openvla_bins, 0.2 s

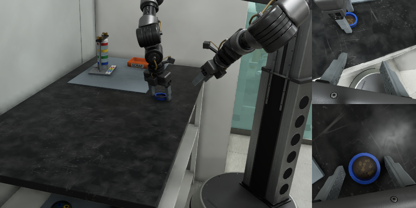R 20 -39 1485, 14 78 61, 81 26 -52, 74. L 182 -96 1391, -49 50 71, 70 -26 67, 62. Base. Camera 1348, 4 -92 -39

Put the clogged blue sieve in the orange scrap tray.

128 128 128 128 128 128 171 128 128 128 128 128 128 144 128 128 128
